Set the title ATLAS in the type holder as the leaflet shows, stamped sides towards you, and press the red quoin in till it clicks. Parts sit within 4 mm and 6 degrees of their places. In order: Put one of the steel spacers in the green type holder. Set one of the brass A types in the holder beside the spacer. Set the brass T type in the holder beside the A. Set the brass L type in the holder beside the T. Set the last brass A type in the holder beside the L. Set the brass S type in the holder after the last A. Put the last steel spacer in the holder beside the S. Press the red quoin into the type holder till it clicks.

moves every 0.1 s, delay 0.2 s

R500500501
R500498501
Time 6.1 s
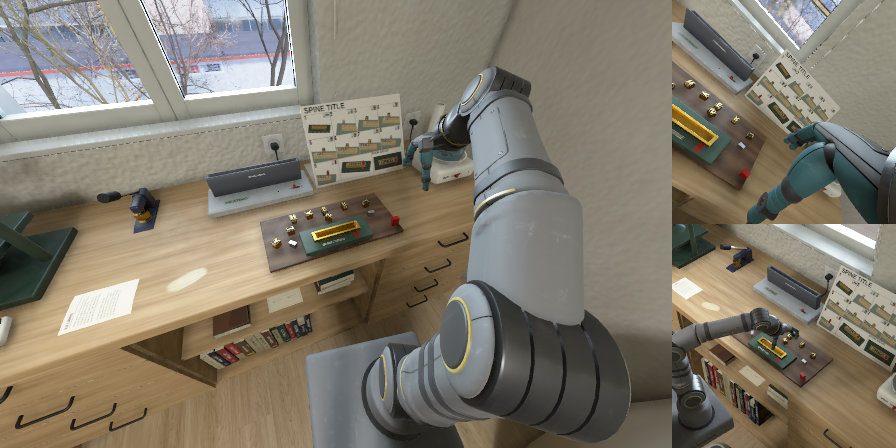C547 R546575358500600500481500598080t513490603i518589604m503590605e533549261

R500493501e500493500
R500485501e500484500
R501476501e500476500
R501468501e500472501
R501466500e500471501
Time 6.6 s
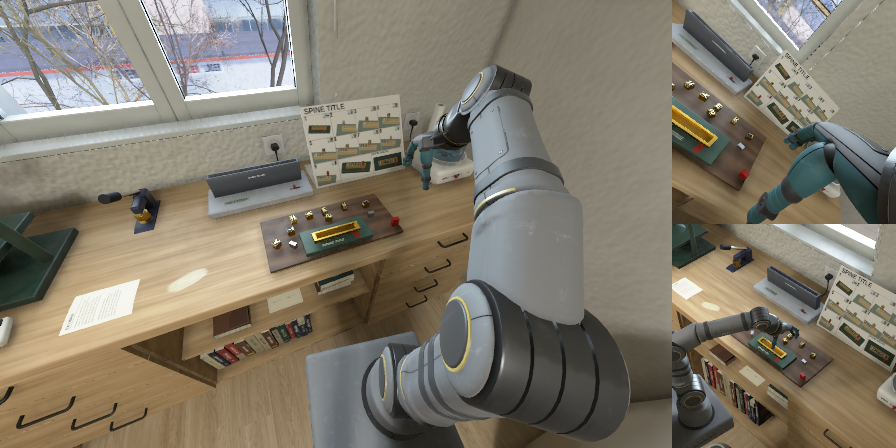C547 R546573358500600500481500598080t513490603i518589604m503590605e533546261

R500466500e500471501
R500469501e500471500
R500471501e500471500
R500472501e500471500
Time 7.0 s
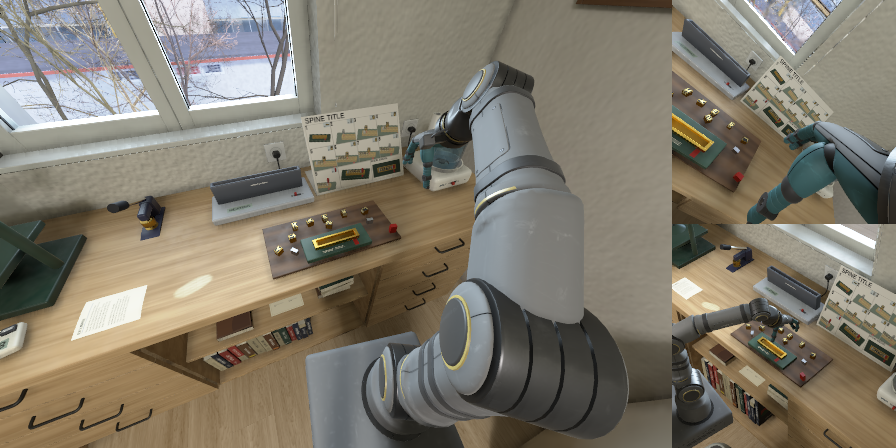C546 R547570361500600500480500598080t513490603i518589604m503590605e535545264

R500472501e500471500
R500471501e500471500
R500471501e500471500
R501474501e500471499
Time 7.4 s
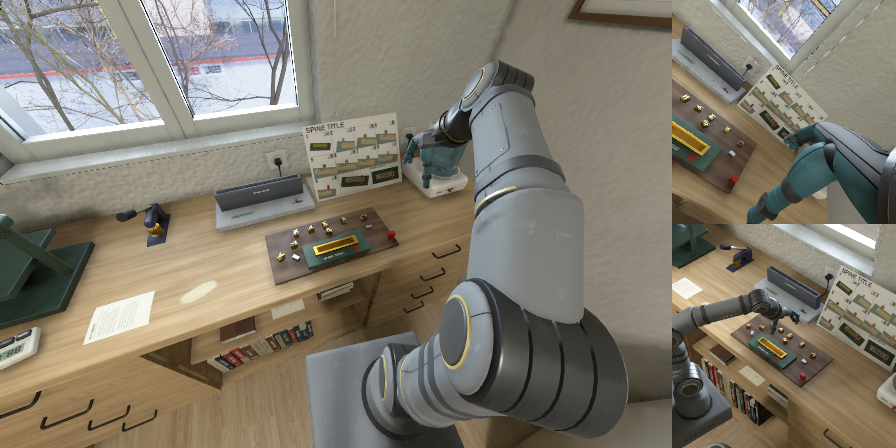C546 R546569362500600500480500598080t513490603i518589604m503590605e535545265

R501480501e500473498
hold
hold
hold
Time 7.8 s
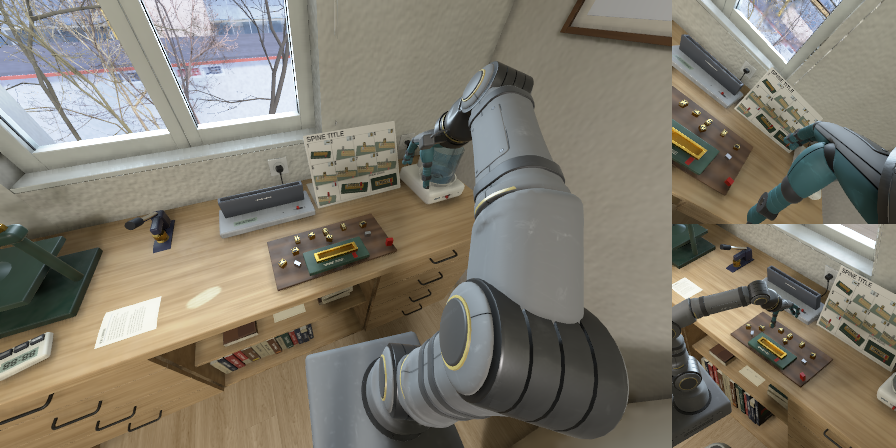C546 R543572360500600500480500598080t513490603i518589604m503590605e531546263

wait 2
R500499500m500499500
Ri498500500m500484499
Ri496500500m500463488
Ri496500500m501452468
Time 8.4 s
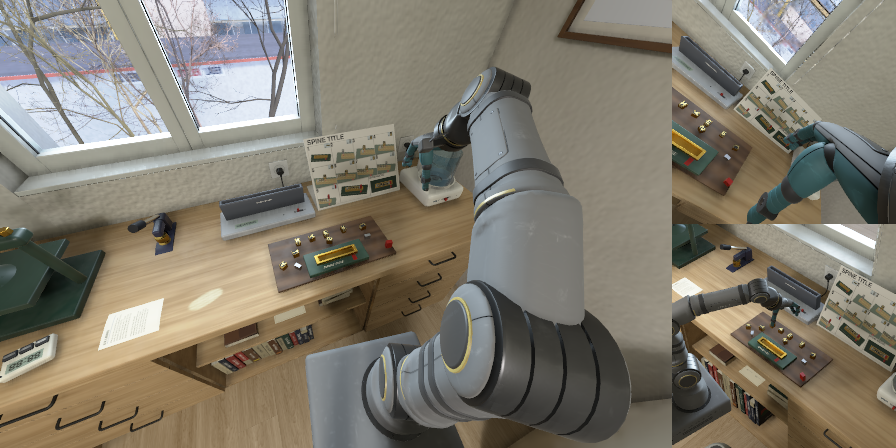C546 R545574361500600500480500598080t513490603i518589604m503589605e533547264

Ri497500500m502463463
Rm502482472
Rm501495487
Rm500498494
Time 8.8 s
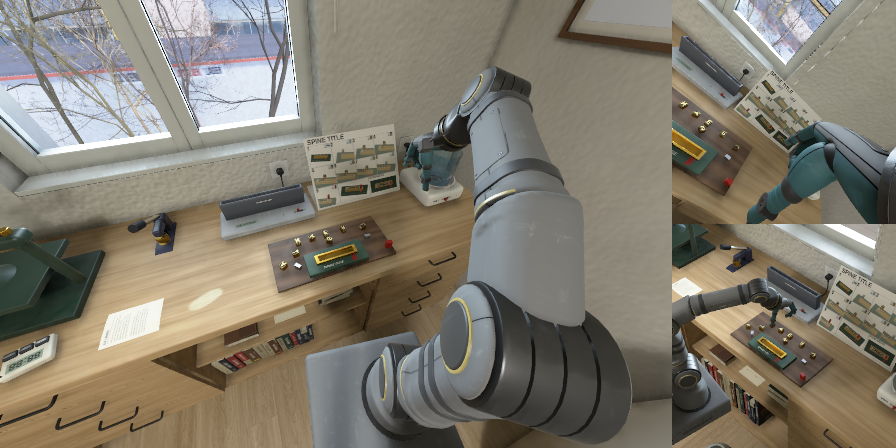C546 R545573361500600500480500598061t513490603i514589604m505539573e533547264

Rm500500495
R499504503500499500500t500506501i499495501
R496510505500497500500t500511501i499489501
R492522510500492500500t500512501i500488501
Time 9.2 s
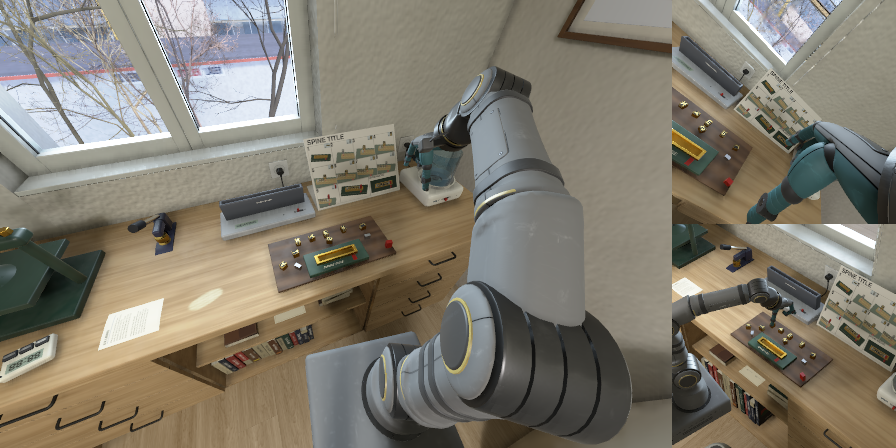C546 R545573361500600500480500598060t513490603i513589604m505536563e533547264

R487535515500488500500t500513500i500487500
R483545519500485500500t500512500i500488500
R482550521500483500500t500512500i500488500
R481552521500482500500t500503500i500498500
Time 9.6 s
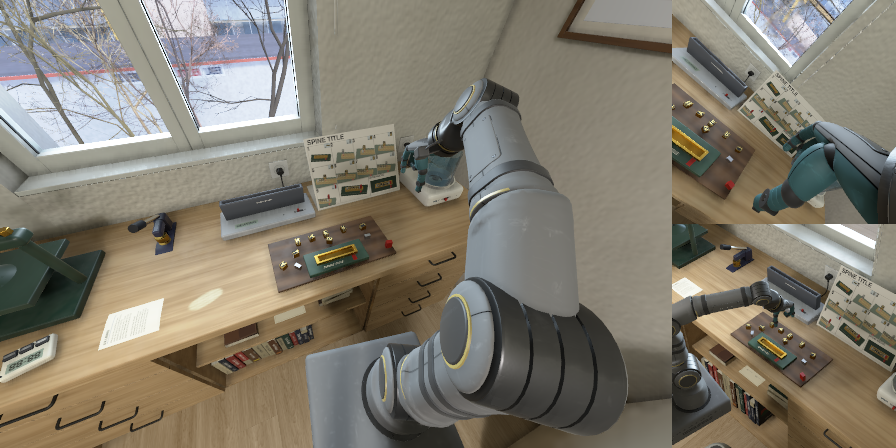C546 R542581364500600500471500596038t513504605i513574605m505537562e534547266

R481553521500482500500t500512499i501490499m500500499
R480553521500482500500t500501500i500497500m500500501
R480553521500482501500t500503500i500495500
R480553521500482501500t500503500i500496500m500500501
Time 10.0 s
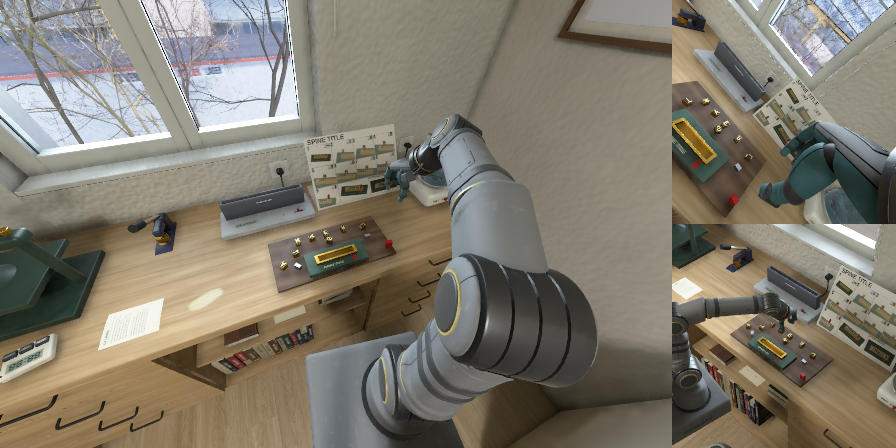C546 R536597370500600500453500588023t513514604i513564605m505537562e534547274

R481553521500482501500t501517496i502484496m500500498
R482549519501484500500t500501500i500501500m500500499
R485541516501486500500t500498501
R489531512501490500500i499509502m500500501
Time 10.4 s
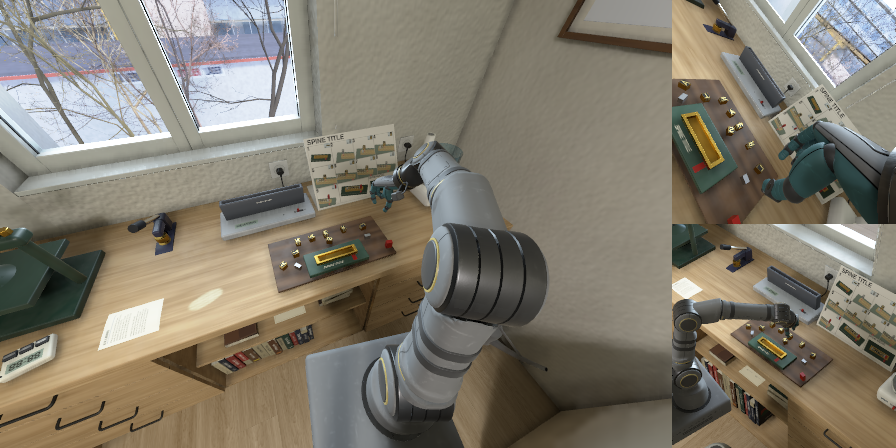C546 R530614377500600499437500578009t513523603i514554604m505537562e534549286

R493520508500493500500
R496511505t500499500
hold
hold
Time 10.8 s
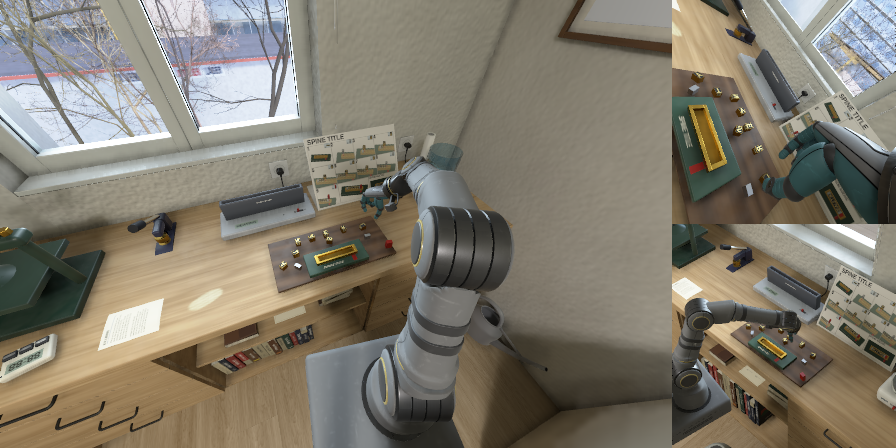C546 R526623381500600500429500570019t513517605i513562605m505536562e534552292

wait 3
R500500500
hold
hold
R491504497500499500500
R481508493500497500500
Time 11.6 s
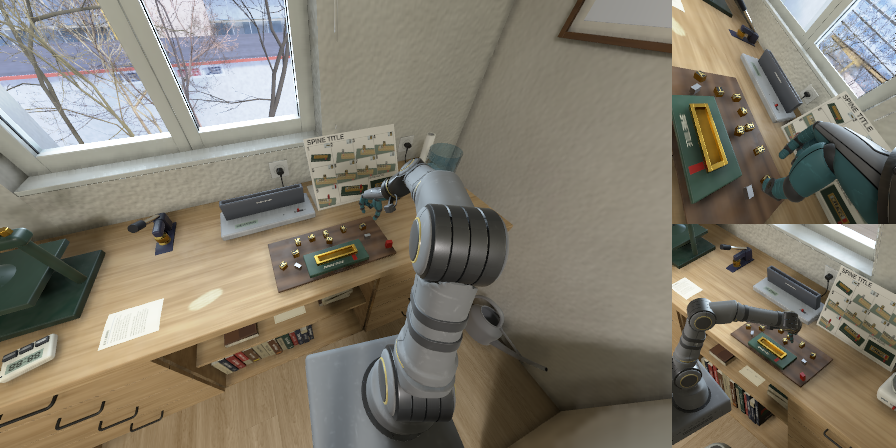C546 R526624381500600500428500569019t513517605i513562605m505536562e534552292

R463515487500495500500
R449520481500493500500
R438523477500492500500
R434524475500491500500
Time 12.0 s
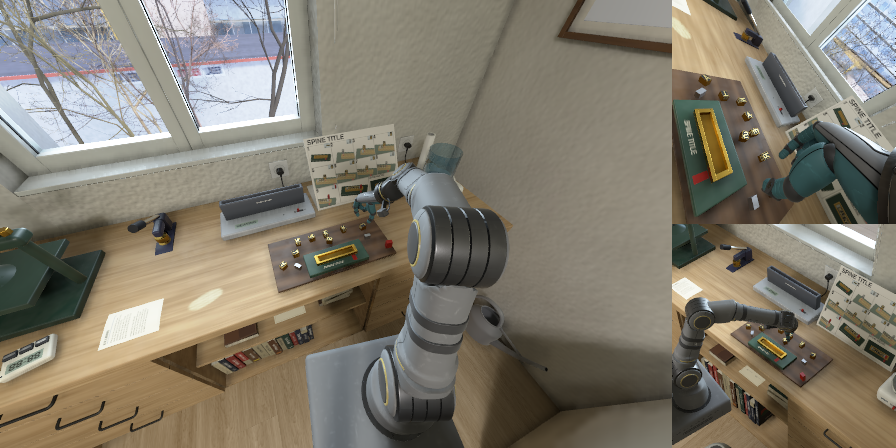C546 R517628378500600500425500566019t513517605i513562605m505536562e532551291

R433525475500491500500
R433525475500491500500
R433525475500491500500
R433525475500491500500
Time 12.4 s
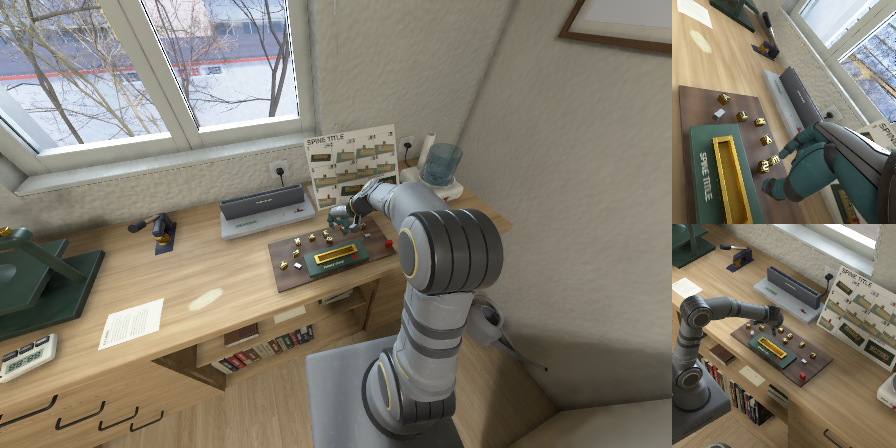C546 R493637369500600500418500558019t513517605i513562605m505536562e529551290

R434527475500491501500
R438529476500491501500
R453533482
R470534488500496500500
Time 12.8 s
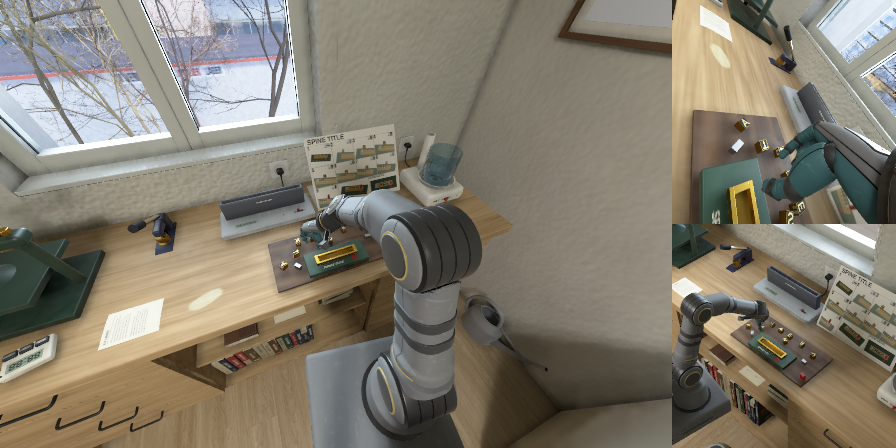C546 R473645361500600500413500550019t513517605i513562605m505536562e524552293

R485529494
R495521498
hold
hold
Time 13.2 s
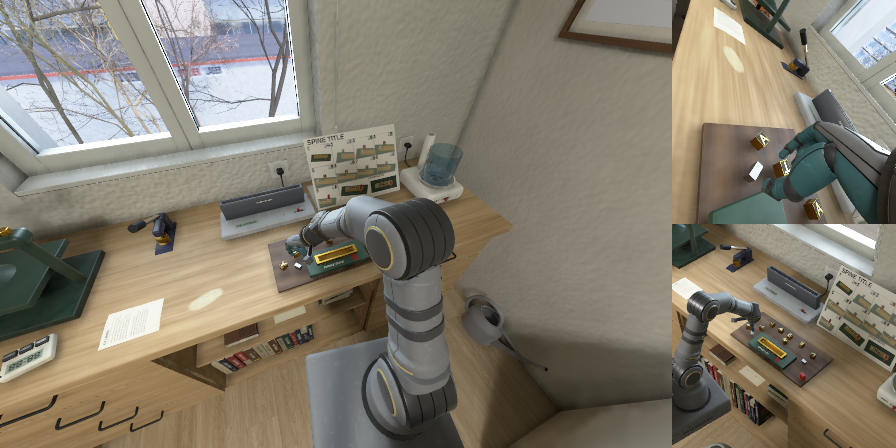C546 R467654359500600500412501548019t513517605i513562605m505536562e522555298

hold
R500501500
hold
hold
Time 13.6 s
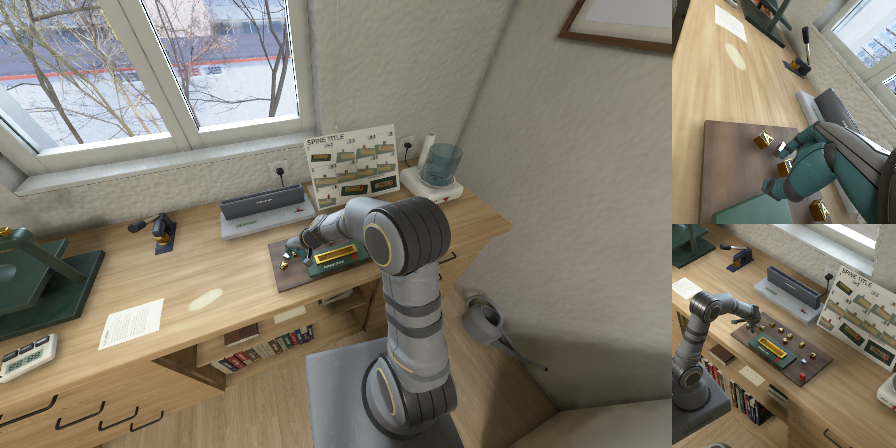C546 R467655359500600500412500548019t513517605i513562605m505536562e522556299

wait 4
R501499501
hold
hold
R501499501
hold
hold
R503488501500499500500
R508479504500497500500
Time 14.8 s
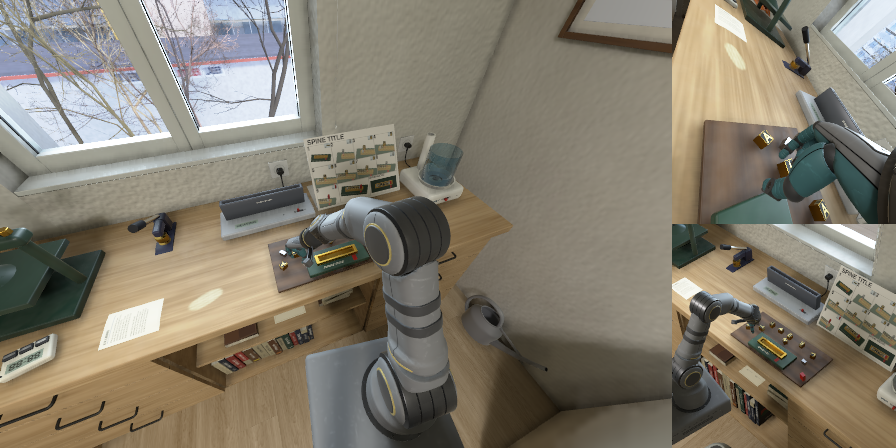C546 R467655359500600500412500548019t513517605i513562605m505536562e522556299

R526477515500491500500
R546483526500484500500
R563491535500478500500
R570497539500475501500
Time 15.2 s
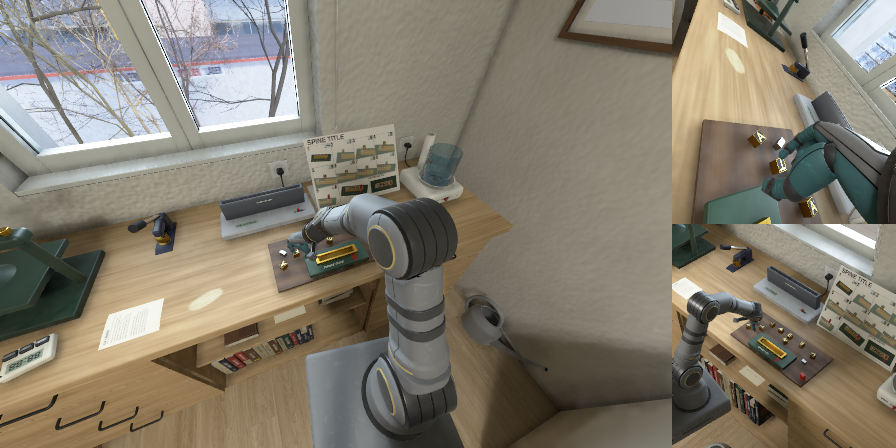C546 R473649363500600500409500541019t513517605i513562605m505536562e524555298

R573499540500474501500
R573500541500474500500
R573501541500475500500
R573501541500475500500
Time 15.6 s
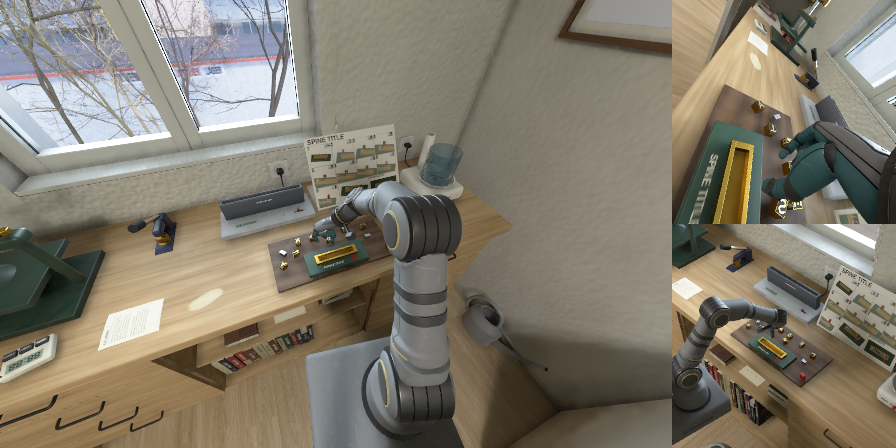C546 R495648375500600500401500514019t513517605i513562605m505536562e531561308

R573502540500475500500
R571503539500475500500
R559509532500479500500
R545516523500485499500
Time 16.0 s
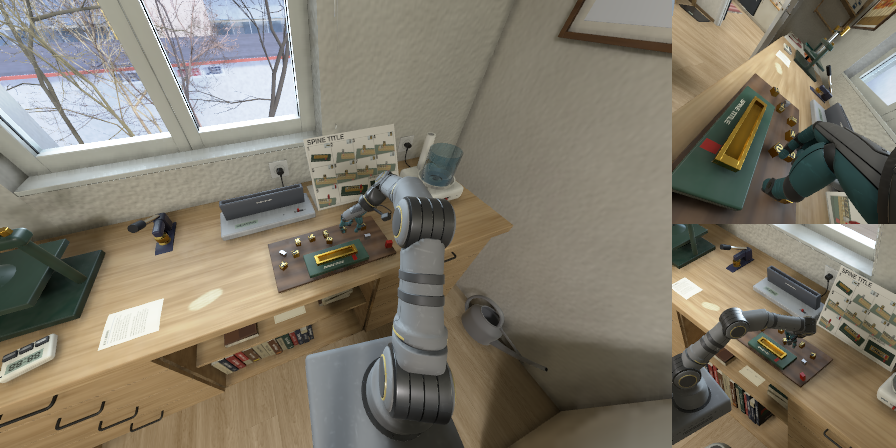C546 R517649388499600500401499487019t513517605i513562605m505536562e538574321

R526518513500491499500
R513516506
R504510503
R501505501
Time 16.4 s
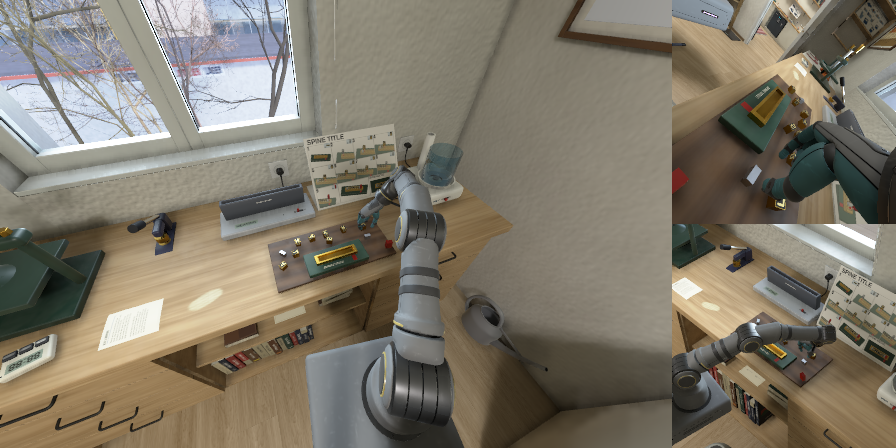C546 R528654393500600500404500473019t513517605i513562605m505536562e542589328

hold
hold
R500500500
hold
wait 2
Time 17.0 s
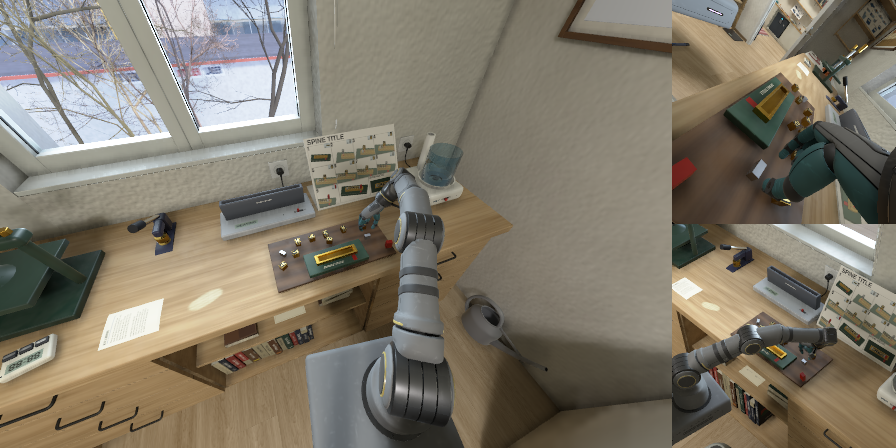C546 R529655394500600500404500473019t513517605i513562605m505536562e543589329

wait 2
R501506497500501500500
R502513494500502500500
R503518493
R502518495
R502515497
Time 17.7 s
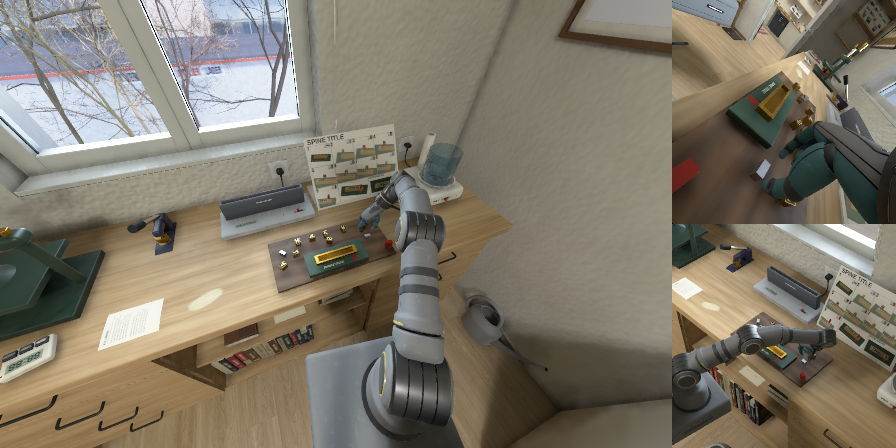C546 R529658393500600500403500475019t513517605i513562605m505536562e543589328

R501510499
hold
R500502500
hold
